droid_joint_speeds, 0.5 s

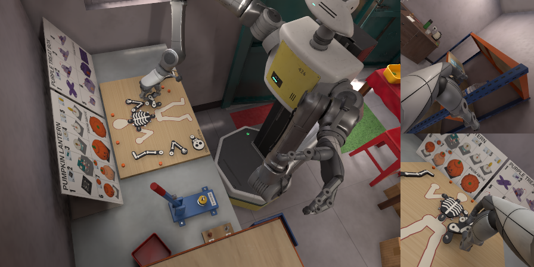R joints 100 76 -142 123 9 -39 123, 588 -336 72, 5 1 -100, 100 -7 5, 10, tips 16 31 122, 19 66 124, 7 48 68, -11 46 61. L joints 63 20 11 136 -24 -116 93, 554 377 575, 99 -14 -3, -14 -99 7, 104, tips 9 10 133, 25 -112 135, 7 -113 135, -11 -113 131. Torso joints 691. Base. Camera 899 434 1108, -34 -40 -85, -85 51 11

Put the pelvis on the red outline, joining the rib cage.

[-0.31, -0.27, 0.53, 0.17, 0.53, -0.83, 0.28, 1.00, 0.000, 0.001, 0.000, 0.000, 0.000, 0.000, 0.000, 0.000, 0.002, 0.000, 0.000, 0.000, 0.02, 0.01, 0.00, -0.01, 0.00, -0.02, 0.00, 0.00, 0.000, 0.000, 0.000, 0.000, 0.000, 0.000, 0.000, 0.000, 0.000, 0.000, 0.000, 0.000, -0.006, 0.000, 0.000, 0.000]
